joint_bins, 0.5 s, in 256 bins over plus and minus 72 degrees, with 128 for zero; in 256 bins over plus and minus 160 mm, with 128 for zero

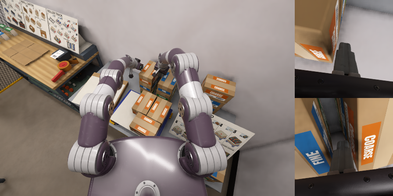R joints -9 67 -7 70 -2 32 39, 656 -97 256, 31 3 -95, 45 87 18, 0. L joints -6 67 24 30 44 29 -60, 735 47 252, 54 -39 -75, 54 84 -5, 0. Torso joints 782. Base. Head 0 58. Camera 15 0 944, 53 0 -85, 0 -100 0

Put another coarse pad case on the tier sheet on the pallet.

125 133 126 119 127 134 132 0 125 122 133 131 130 124 128 0 128 128 128 128 128 128
